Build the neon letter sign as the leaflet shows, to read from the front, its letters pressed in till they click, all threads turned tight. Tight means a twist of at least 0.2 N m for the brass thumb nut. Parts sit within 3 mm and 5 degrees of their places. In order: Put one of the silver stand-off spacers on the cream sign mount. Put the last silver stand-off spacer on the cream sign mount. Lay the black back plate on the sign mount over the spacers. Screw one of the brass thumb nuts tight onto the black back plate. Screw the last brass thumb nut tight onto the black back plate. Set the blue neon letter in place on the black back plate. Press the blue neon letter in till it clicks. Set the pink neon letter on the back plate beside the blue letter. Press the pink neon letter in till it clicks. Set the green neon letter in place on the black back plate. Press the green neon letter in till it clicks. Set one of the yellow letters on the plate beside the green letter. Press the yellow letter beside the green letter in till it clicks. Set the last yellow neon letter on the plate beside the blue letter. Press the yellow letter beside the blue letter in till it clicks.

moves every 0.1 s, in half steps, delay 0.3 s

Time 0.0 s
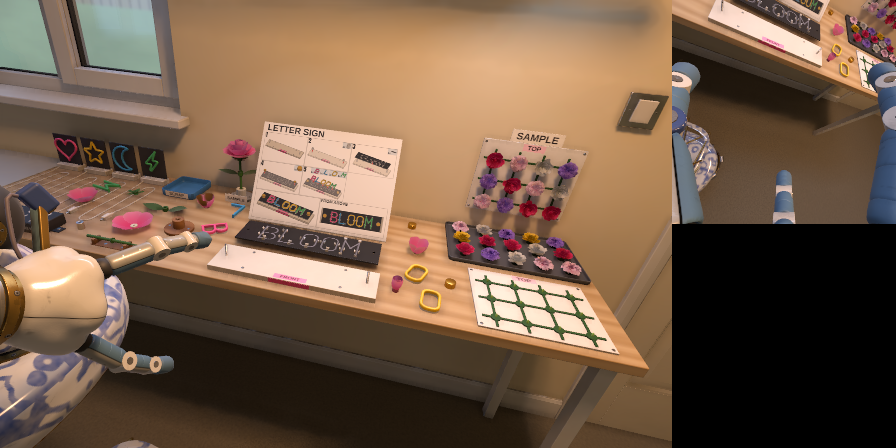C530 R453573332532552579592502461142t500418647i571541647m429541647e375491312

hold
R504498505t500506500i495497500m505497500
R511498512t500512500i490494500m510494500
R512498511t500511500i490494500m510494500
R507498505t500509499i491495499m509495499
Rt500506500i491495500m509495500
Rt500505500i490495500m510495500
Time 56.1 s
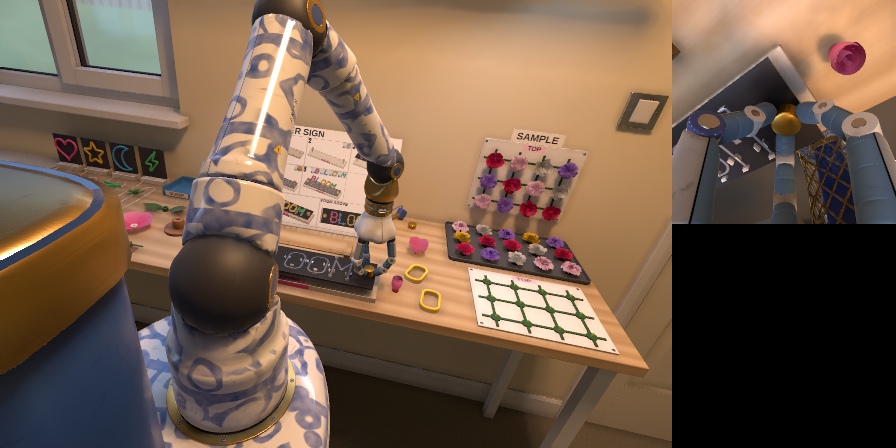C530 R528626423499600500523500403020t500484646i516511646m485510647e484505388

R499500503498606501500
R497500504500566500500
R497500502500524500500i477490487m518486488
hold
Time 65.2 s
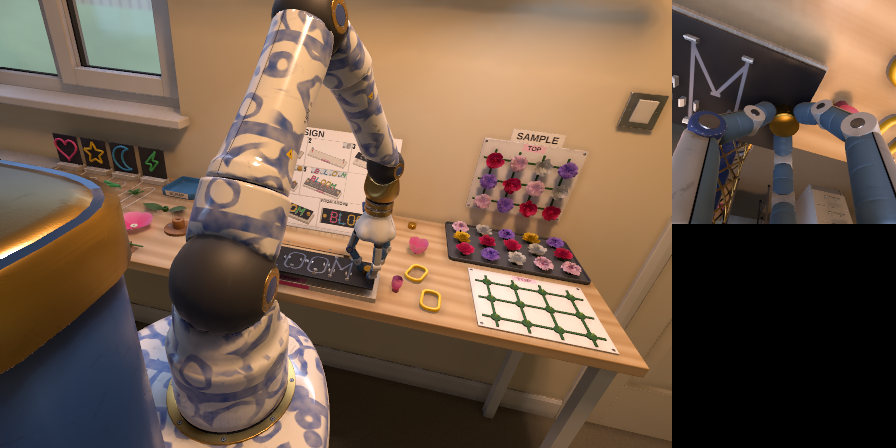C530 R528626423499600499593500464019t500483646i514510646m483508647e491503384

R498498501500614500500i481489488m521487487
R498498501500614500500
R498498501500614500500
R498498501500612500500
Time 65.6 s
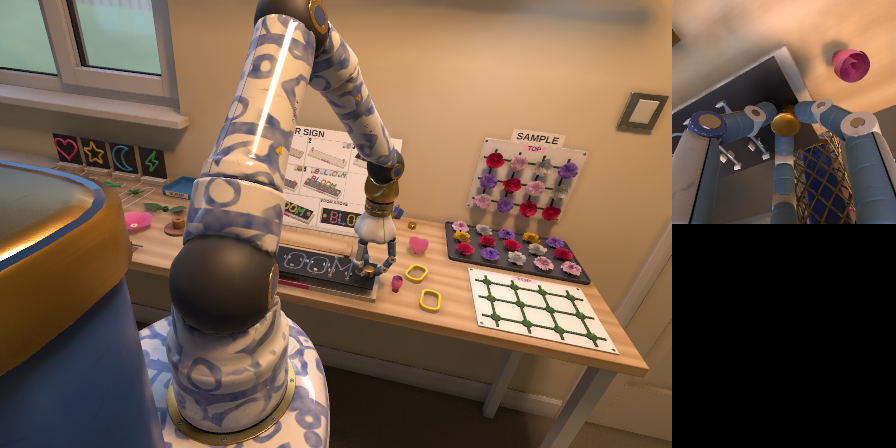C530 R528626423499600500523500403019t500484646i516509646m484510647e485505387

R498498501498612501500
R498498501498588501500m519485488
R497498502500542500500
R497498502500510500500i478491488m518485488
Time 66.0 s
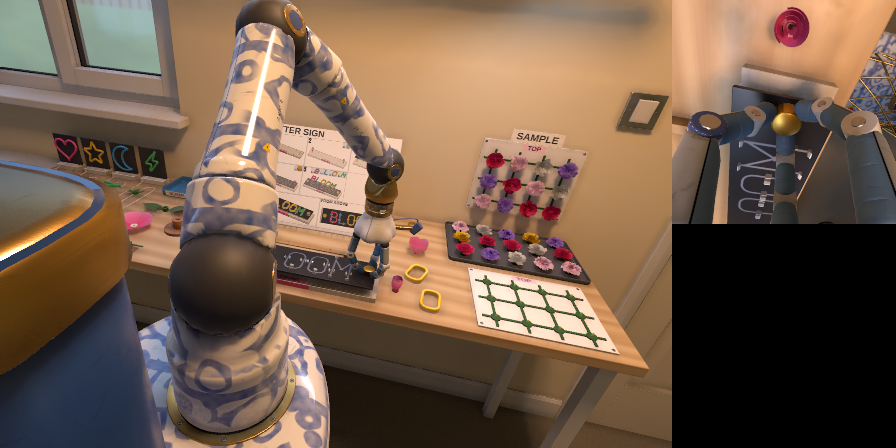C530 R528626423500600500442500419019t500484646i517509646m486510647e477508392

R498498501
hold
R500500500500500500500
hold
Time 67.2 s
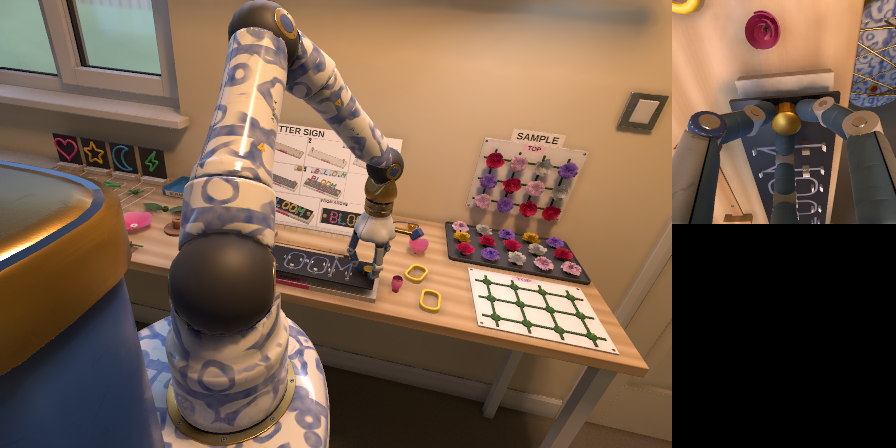C530 R528626423500600500426500432020t500483646i517510647m485510647e475510393

R500500500500386500500t500495500i503500499m495503499
R502500499500386500500t500495500i503501499
R502498499500386500500m497501500
R499500498500386500500i500501500
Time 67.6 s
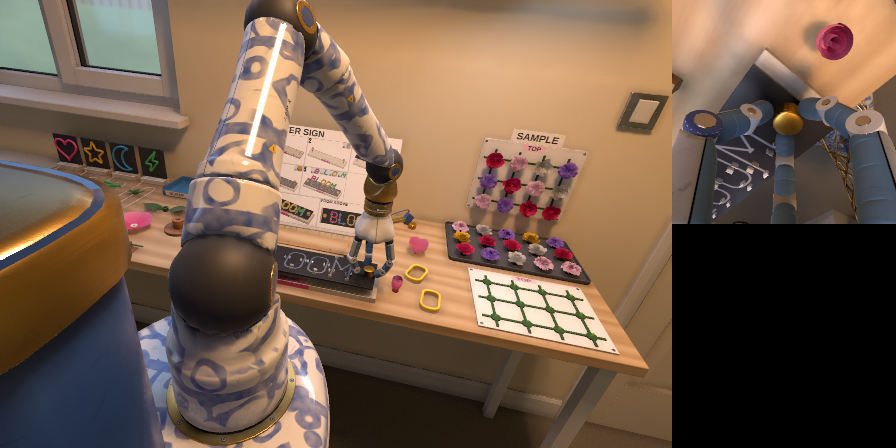C530 R528626423500600500507500400026t500480646i520511647m483511647e481506389

R500500500500388500500
R502500499500388500500
R502498499500386500500
R499498498502386499500
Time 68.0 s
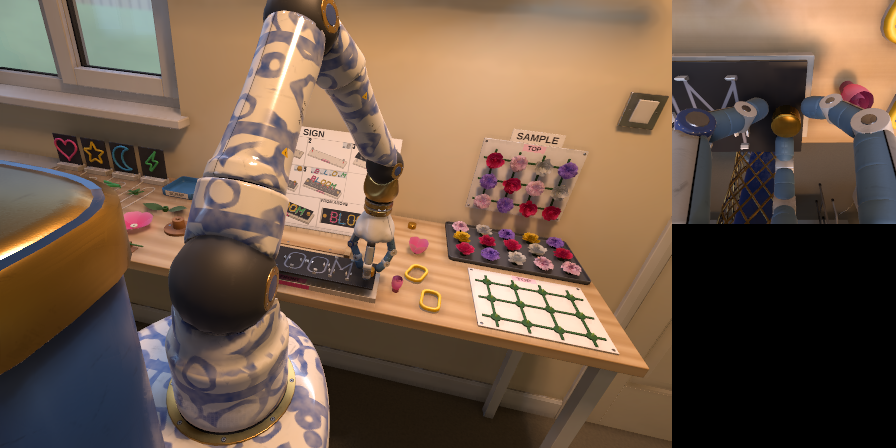C530 R528626424499600500574500433033t500476646i522512646m479513646e488504385

R499500498500388500500
R500500500500388500500
R501500502500386500500
R500500500500386500500
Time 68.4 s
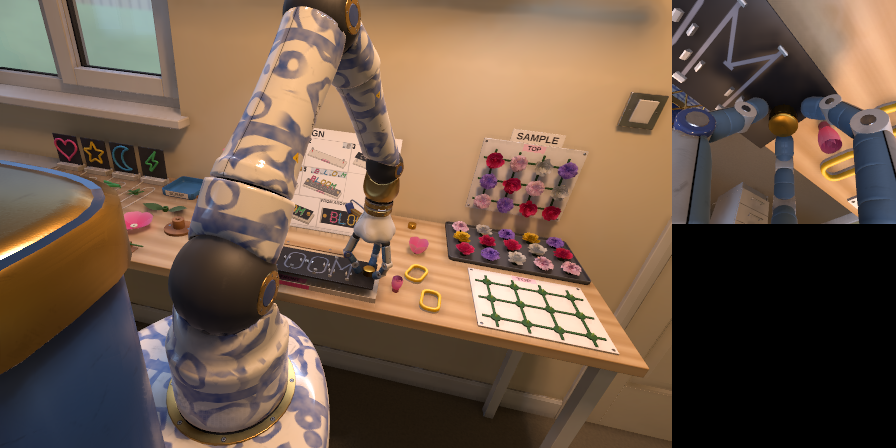C530 R528626423500600500597500522033t500476646i522513646m479513646e495502381

R502500499500388500500
R502498499500388500500
R500498500500386500500
R500500500500386500500
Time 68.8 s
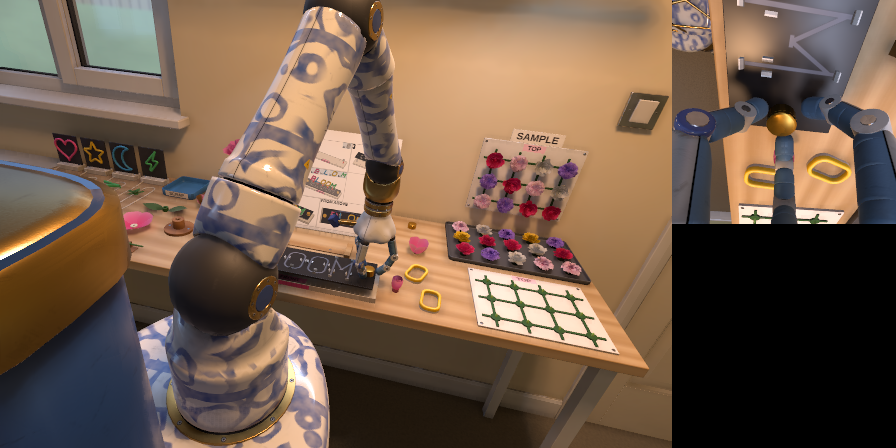C530 R528626423500600500547500588033t500476646i522513646m479513646e501502378

R500500500500388500500
R500500500500388500500
R499500498500386500500
R499500498500386500500
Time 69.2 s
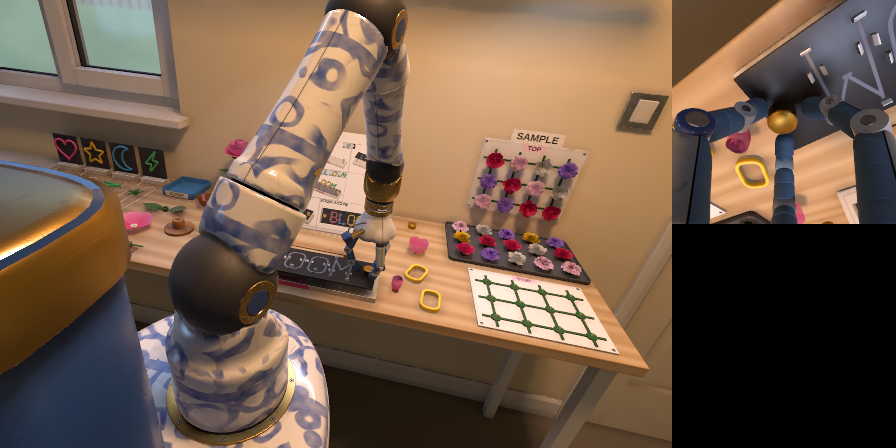C530 R528626423500600500463500593033t500476646i522513646m479513646e508502374

R502500499500388500500
R500500500500388500500
R500500500500386500500
R500500500500386500500e538516479
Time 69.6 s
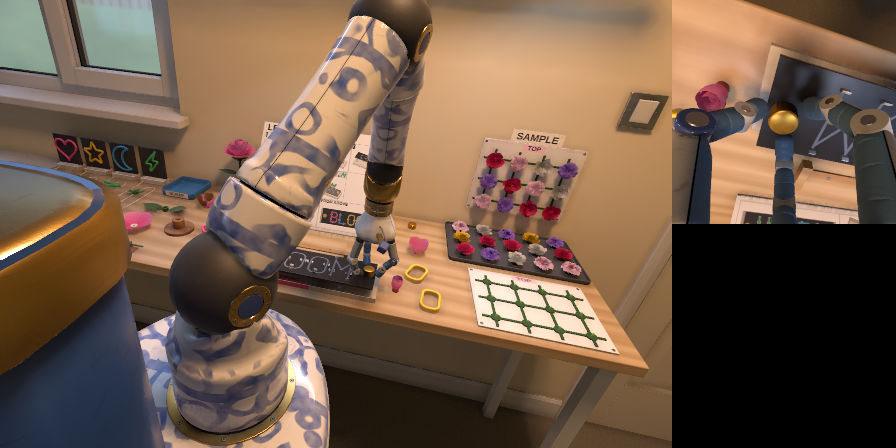C530 R528626423499600500410500543033t500476646i522513646m479513646e515503370

R499500498500388500500
R500500500500388500500
R500500500500386500500
R502500499500394500500
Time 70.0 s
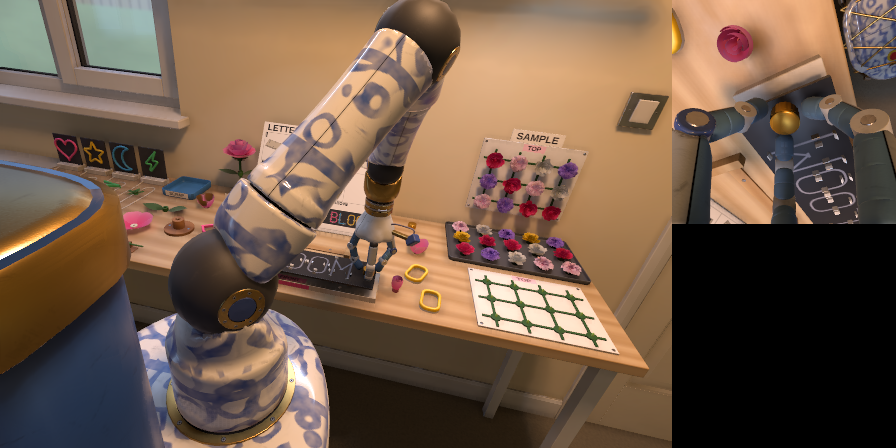C530 R528626423499600499409499459033t500476646i522513646m479513646e522506366

R502500499500434500500
hold
hold
hold
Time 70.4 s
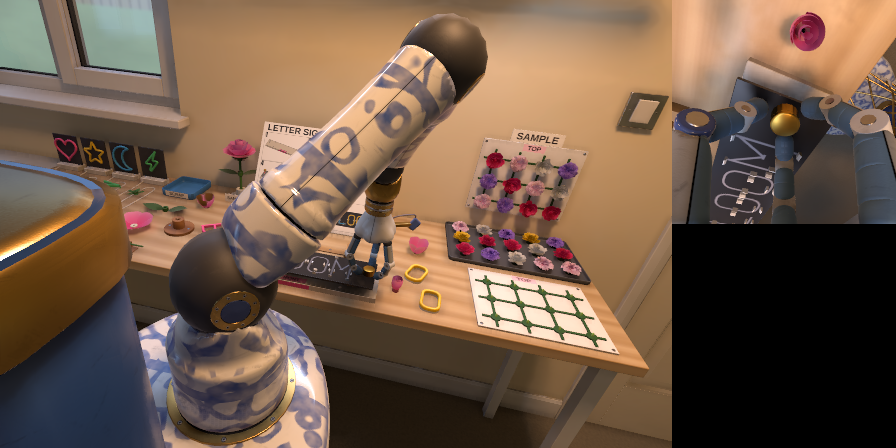C530 R528626423500600499469499405033t500476646i522513646m479513646e529510362

Rt500504500i496498500m504497500
hold
Rt500504500i496498500m504497500
Rt500504500i496498500m504497500
Rt500504500i496498500m500500499
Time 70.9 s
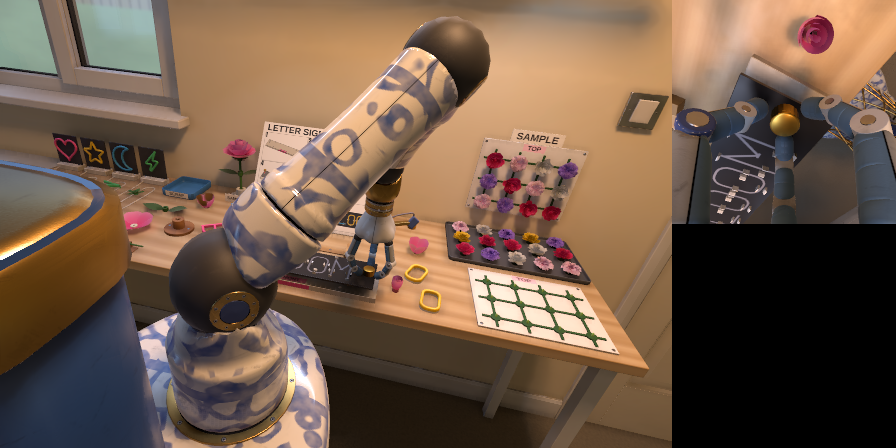C530 R528626423500600499478499402033t500476646i522513646m479512646e530511362

R500500500t500504500i496497500m500500499
Rt500505498i493496497m509495496
Rt500509495i488493493m516491493
R499500498500506500500m515492493
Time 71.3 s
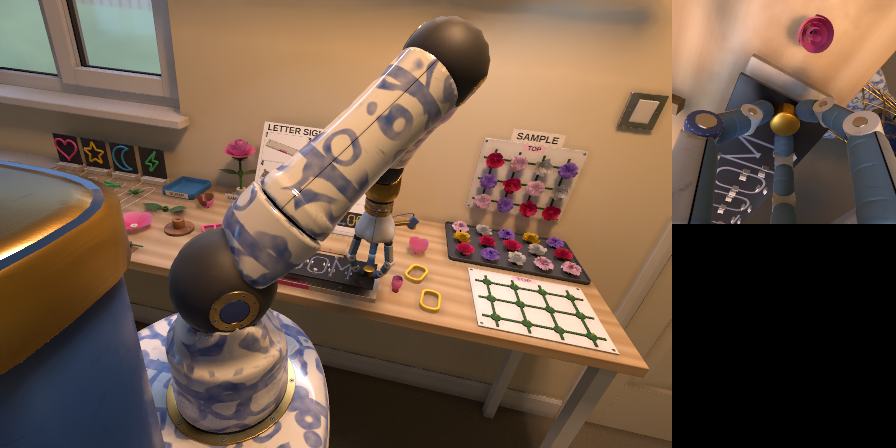C530 R528626423500600499478499402023t500482647i517510647m482510647e530511362

R500500500500516500500t500510495i486493492m515491492
R500498500500544500500m514491493
R500498500502582499500
R500500500500606500500t500511495m515491492
R500498500500612500500t500512494i484492491m517490491
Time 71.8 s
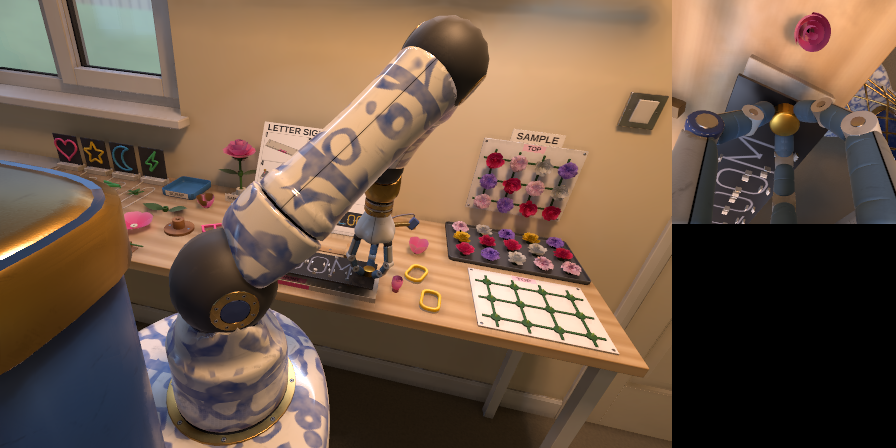C530 R528626423500600499473499404020t500482646i516509646m484509646e530510362

R500498500500614500500t500514493i482491489m518489489
R498498501500614500500t500515493i481490489m519488489
R499498503500614500500
R499498503500614500500i481491489
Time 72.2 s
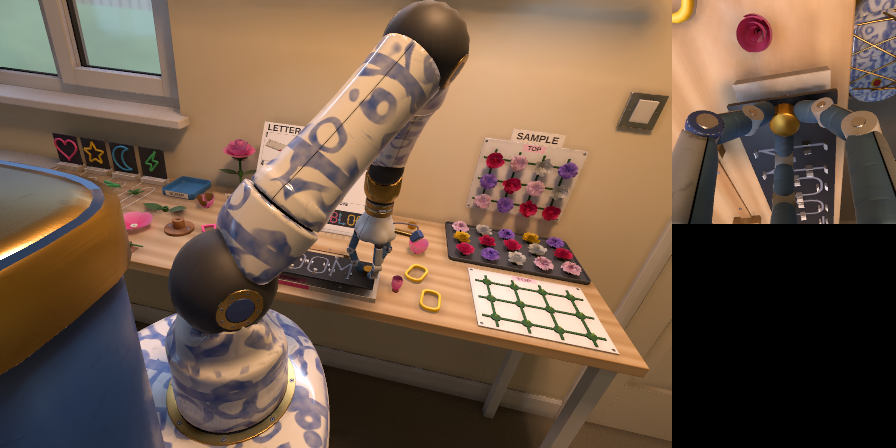C530 R528626423499600500416499445020t500483646i516509646m484509646e524507365

R499498503500614500500
R499498503500612500500
R499498503500612500500
R499498503500614500500
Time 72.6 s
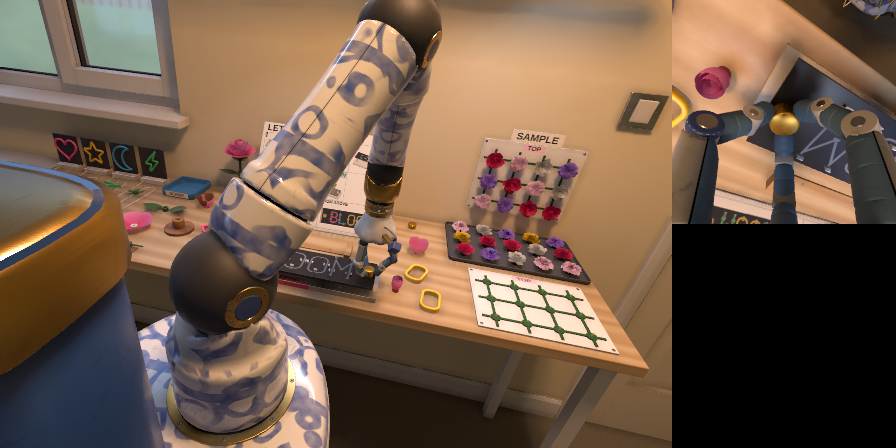C530 R528626423499600500404499528019t500482646i516508646m485509646e516504369

R499498503500614500500
R499498503500614500500
R499498503501614502500
R499498503501612502500
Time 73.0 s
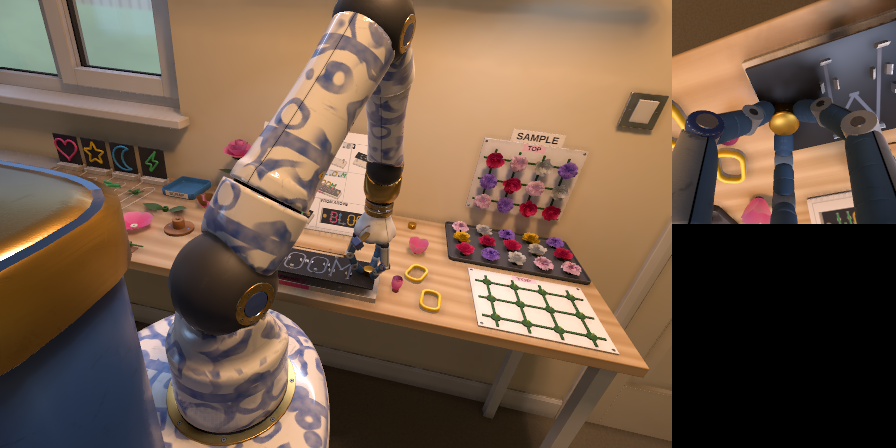C530 R528627423500600500449500586019t500482646i516508646m485508646e509502373

R499498503500612500500
R499498503500614500500
R499498503500614500500
R499498503500612500500
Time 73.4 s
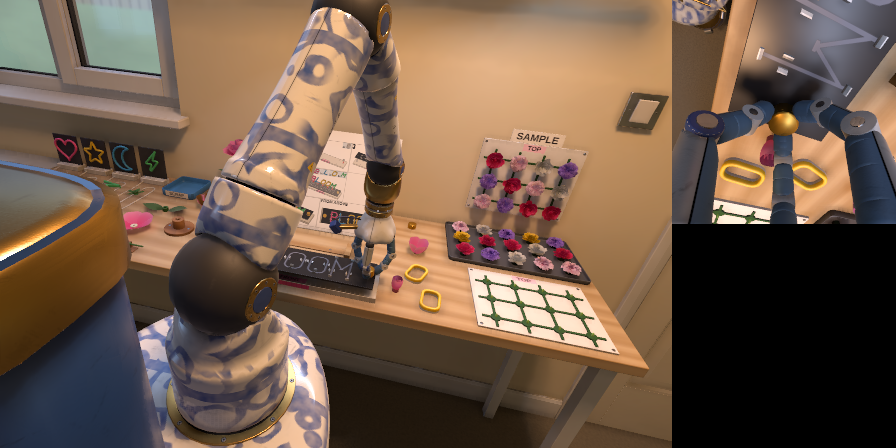C530 R528627423499600500542501591019t500482646i516508646m484508646e503502377

R499498503500612500500
R499498503500614500500
R499498503500614500500
R499498503500614500500
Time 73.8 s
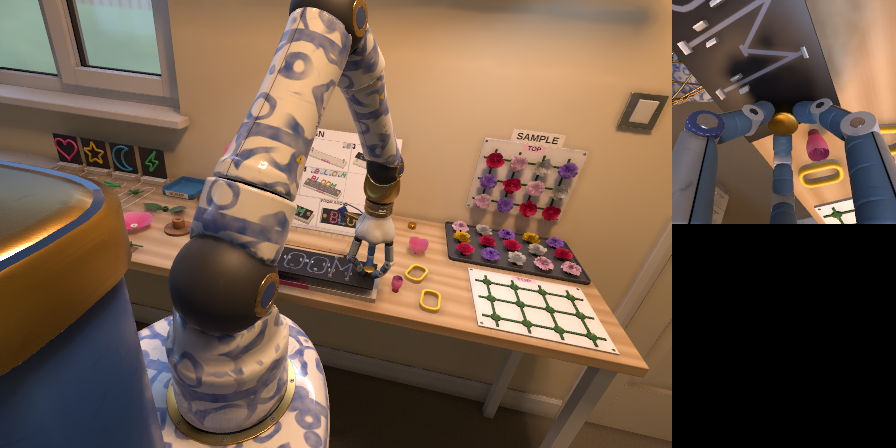C530 R528627423500600499596501528019t500482646i515509646m484508646e496502381

R498498501500614500500
R498498501500612500500
R498498501500612500500
R498498501500614500500
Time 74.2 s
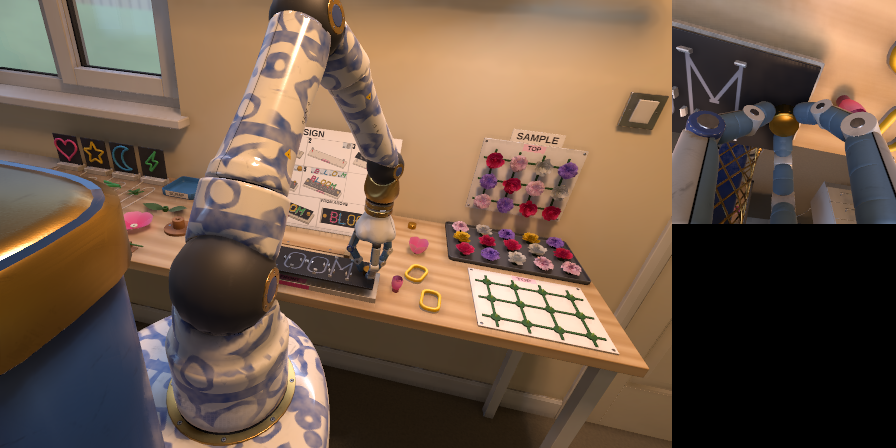C530 R528627423499600499584500445019t500483646i514510646m483509647e489504385

R497498502500614500500e469512515
R497498502500614500500
R497498502500614500500
R497498502498612501500
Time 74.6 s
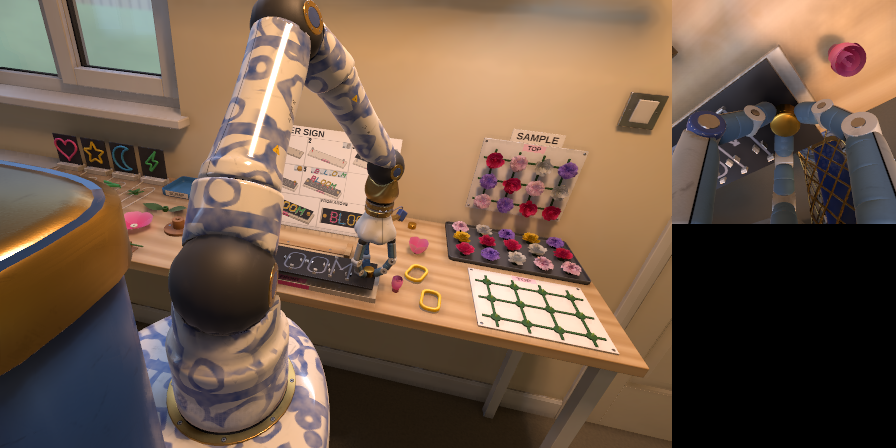C530 R528627423499600499524500403019t500484646i515510646m484509647e482506389

R497498502498586501500
R497498502500542500500
hold
Rt500514492i479491489m516486489
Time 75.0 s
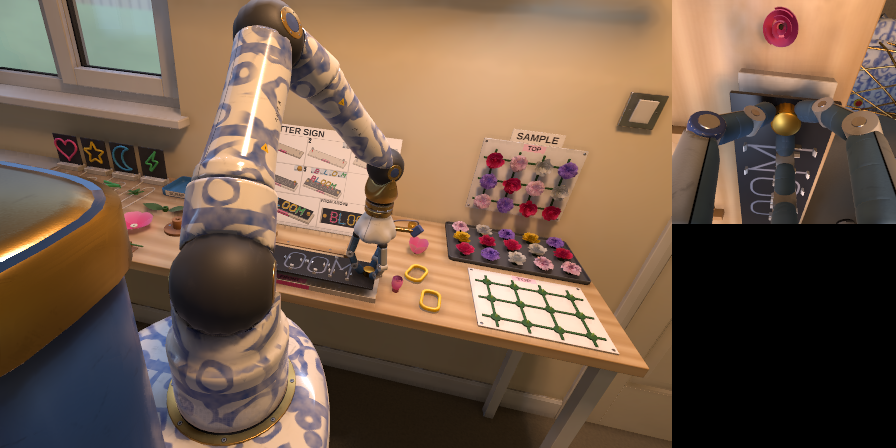C530 R528627423500600500442500419020t500484646i517509646m485510646e476510393

hold
R500500500500500500500
hold
hold
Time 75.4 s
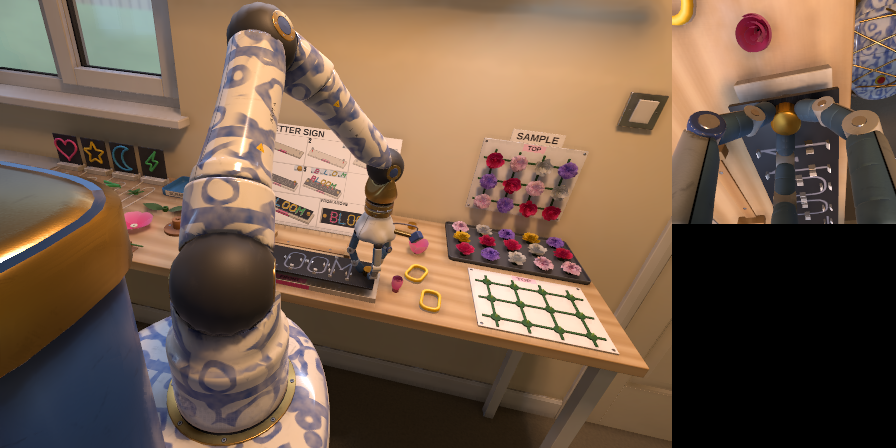C530 R528627423500600500420500440019t500483646i517509646m486510646e474511394

hold
R497498502498486501500t500509496i487494494m511492494
R497498502498468501500t500501499i498499499m502499499
R497498502500434500500t500499500i501500500m499501500
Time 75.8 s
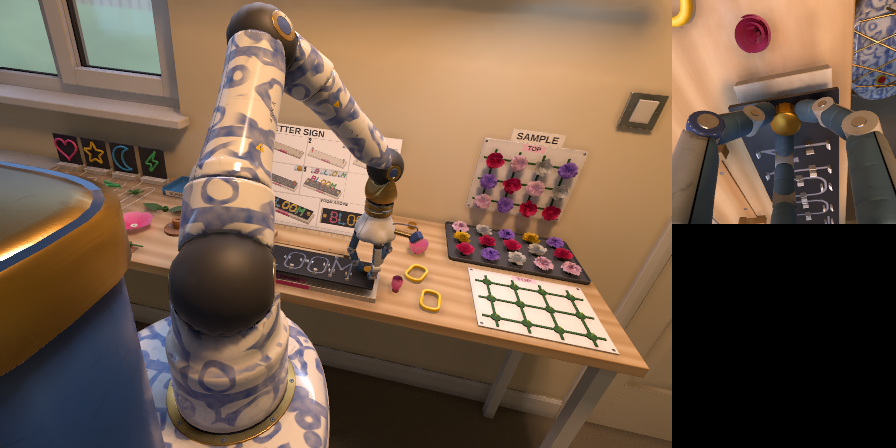C530 R528627423500600500420500440019t500483646i517509646m485509646e474511394

R497498502500402500500t500499500i501500500m499501500
R500500500500388500500t500498500i501499499m498501500
R500500500500384500500t500498500i501499499m498502500
R499500498500386500500t500497500i502500499m497502500
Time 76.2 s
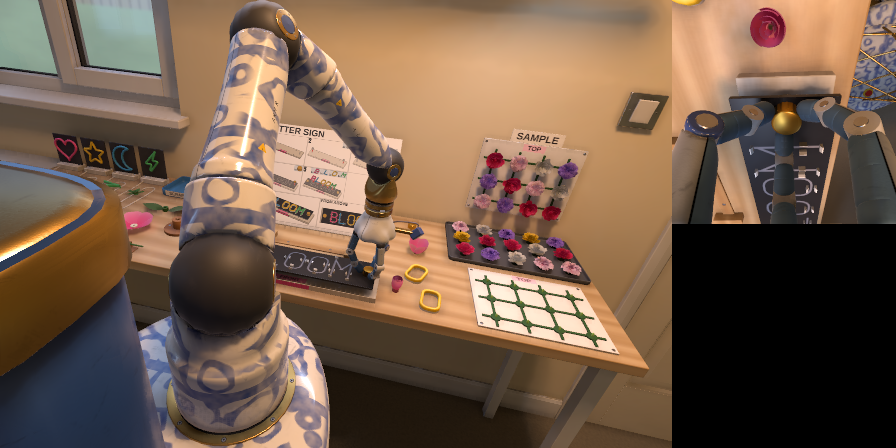C530 R528626423499600500431499428022t500482646i518511647m484509647e476510393

R501500497502386499500
R502500499502386499500
R500498500500386500500t500498500m498501500
R500498500500388500500
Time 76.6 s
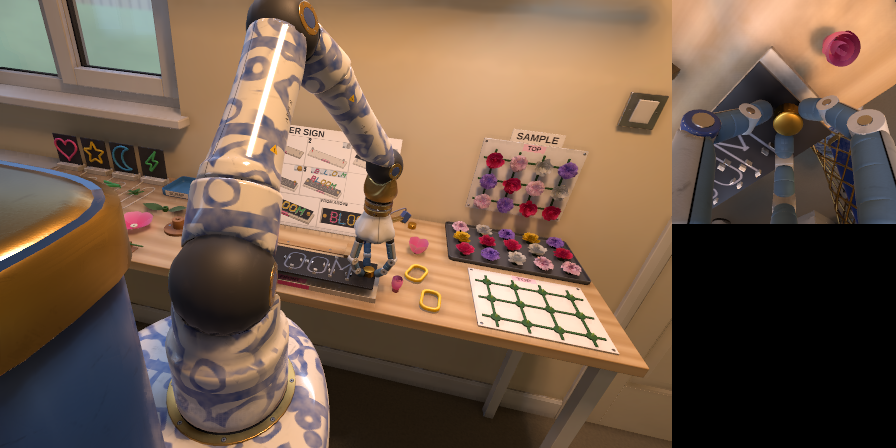C530 R528626424500600499508499400026t500480646i520511646m482511647e482506389

R502500499500388500500t500498501i500500501
R502500499500386500500
R500500500500386500500
R499500498500388500500
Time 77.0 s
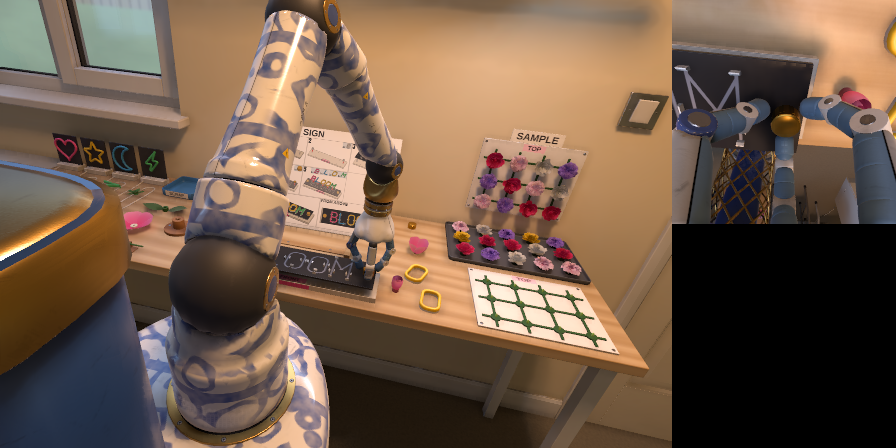C530 R528626423500600500586500450031t500477646i521512646m480512647e489503384

R500500500500388500500
R500498500500386500500
R500498500500386500500
R502500499500388500500
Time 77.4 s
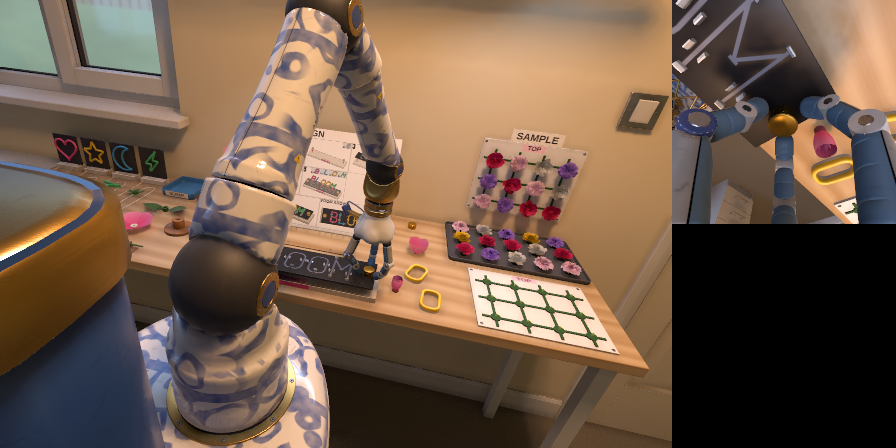C530 R528627423500600500595500533033t500476647i521512647m479513647e496502381

R502500499500388500500
R500500500500386500500
R500500500500386500500
R500500500500388500500
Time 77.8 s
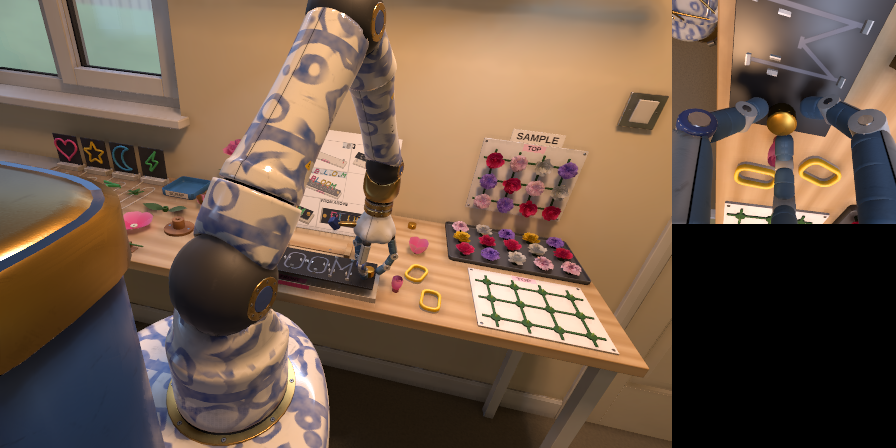C530 R528626423500600500537500593033t500476647i521512647m479513647e503502377

R500500500500388500500
R499500498500386500500
R499500498500386500500
R500500500500388500500
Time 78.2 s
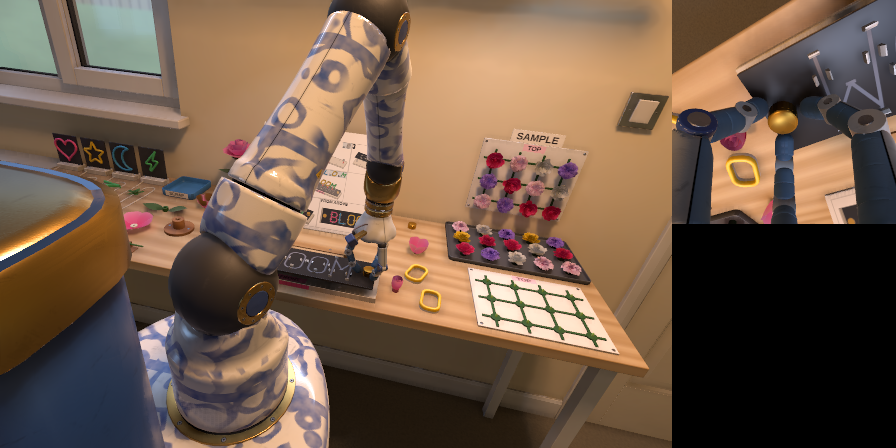C530 R528626423500600500454500589033t500476647i521512647m479513647e510502373

R500500500500388500500
R502500499500386500500
R500500500500386500500
R500500500500388500500
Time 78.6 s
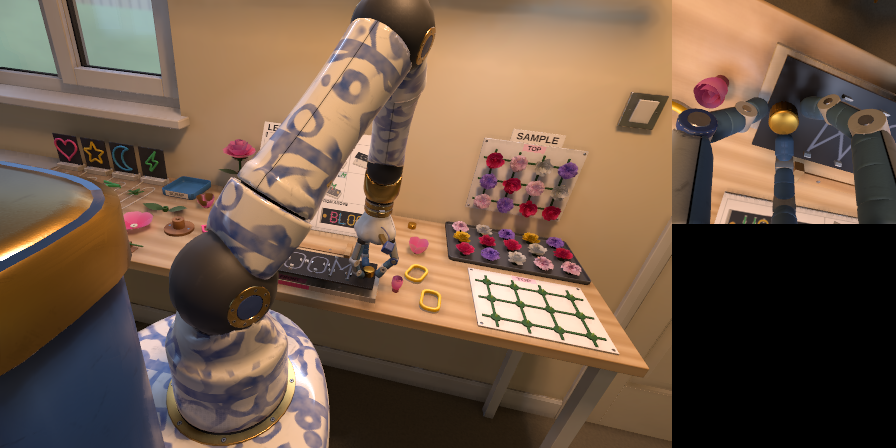C530 R528626423499600500403499523033t500476647i521512647m479513647e516504369

R500500500502388499500e537518477
R499500498500386500500
R502500499500394500500
R502500499500436500500
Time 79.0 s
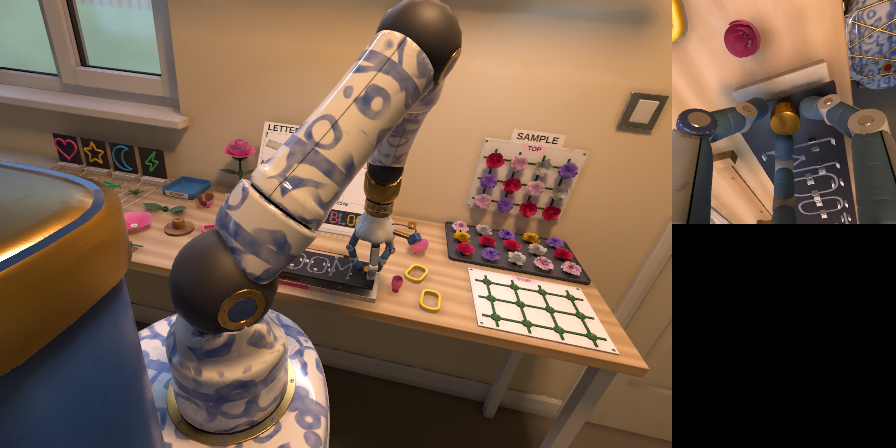C530 R528626424499600499419499441033t500476647i521512647m479513647e524507365

R499500498500478500500
hold
hold
Rt500504500i497499500m502498500
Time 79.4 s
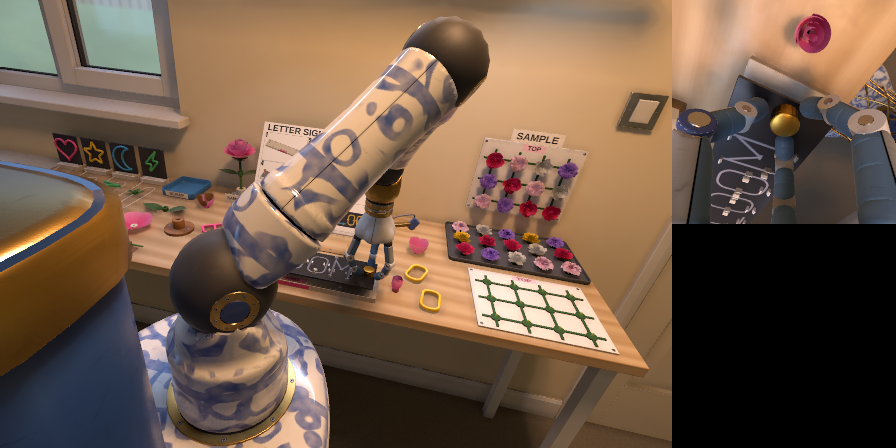C530 R528626423500600499477499403033t500476647i521512647m479513647e530511362

Rt500506500i495497500m504497500
Rt500506500i495497500m504497500
Rt500506500i495497500m504497500
Rt500501500i495497500m505497500
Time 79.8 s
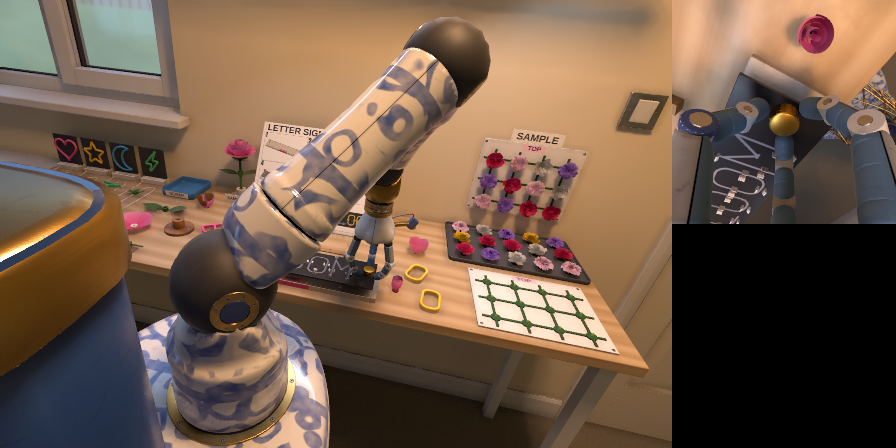C530 R528626423500600499478499402030t500478647i520511647m480512647e530511362

Rt500505497i494497497m505497497
R500500500t500511494i487493492m513493493
Rt500517491i480489487m519489488
R500498500500502500500t500517491i480489487m520489488
R500498500500512500500t500516492
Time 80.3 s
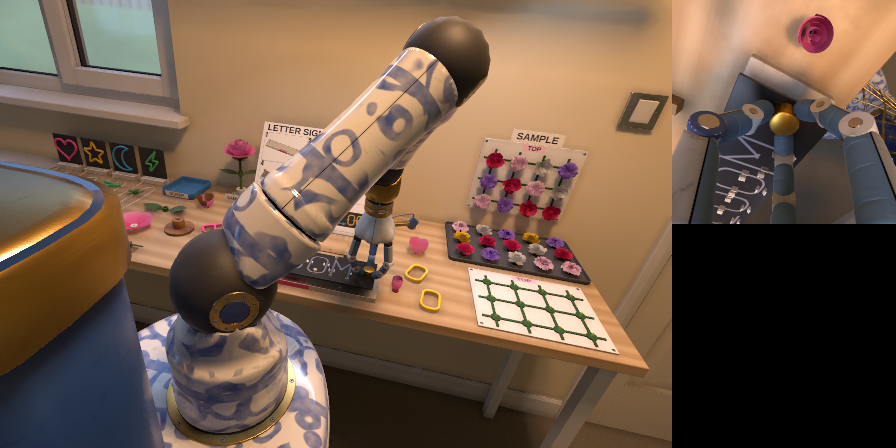C530 R528626423500600499478499402021t500482647i516509647m483509647e530511362

R500498500500528500500
R500498500500560500500
R500498500500592500500m519488488
R498498501500606500500
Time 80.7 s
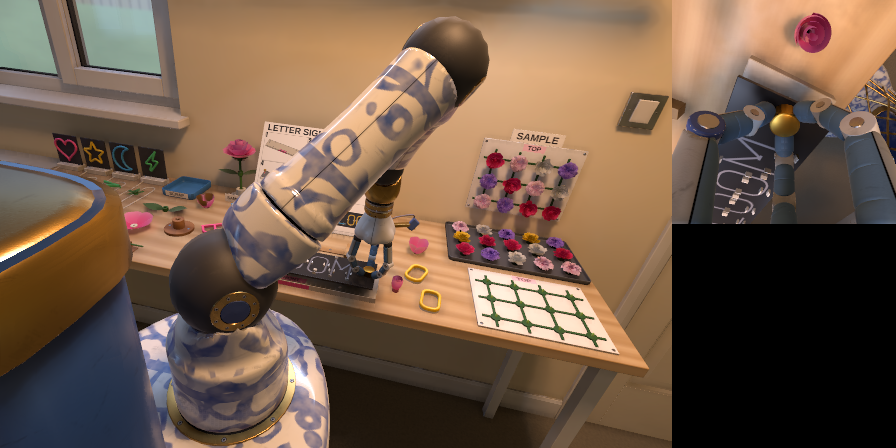C530 R528627423500600499472499404019t500483646i516509646m484510646e530511362

R498496501500610500500
R498496501500610500500
R498498501500610500500
R498496501500610500500
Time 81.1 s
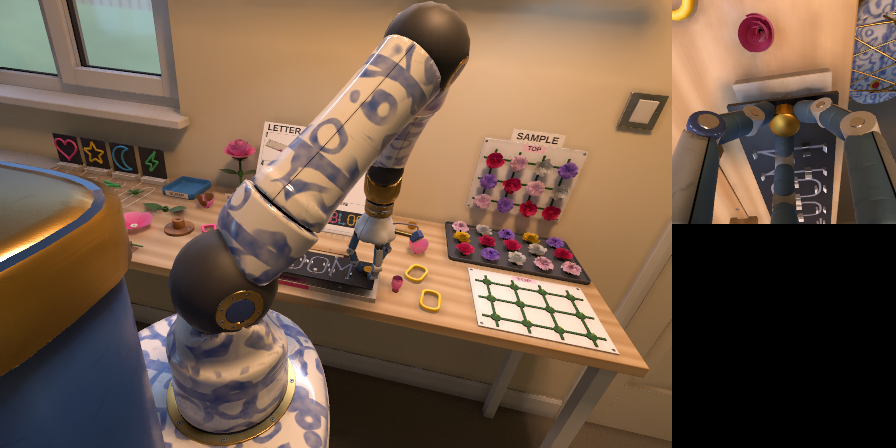C530 R528627423499600499418499443019t500483646i516509646m485509646e525508365

R499496503500610500500
R499496503500610500500
R499496503500610500500m518488489
R499496503500610500500
